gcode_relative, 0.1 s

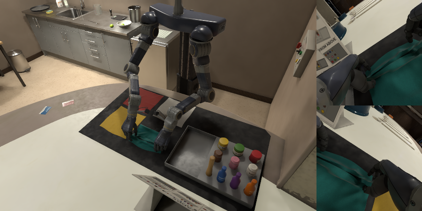R 580 108 15, -1 13 -99, 97 24 2, 20, tips 15 22 125, 15 71 126, 6 43 74, -10 40 66, -22 39 60. L 528 282 16, 5 -11 -99, -98 -22 -2, 20, tips 15 -22 124, 16 -72 125, 6 -43 74, -10 -40 66, -21 -39 60. Base. Camera 1011 797 989, -51 -53 -67, -69 72 -4

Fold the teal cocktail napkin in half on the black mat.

T1 G91 G1 X0.0 Y0.0 Z0.0 A0.0 B0.0 C0.0 S20.1
T2 G91 G1 X0.0 Y0.0 Z0.0 A0.0 B0.0 C0.0 S20.6
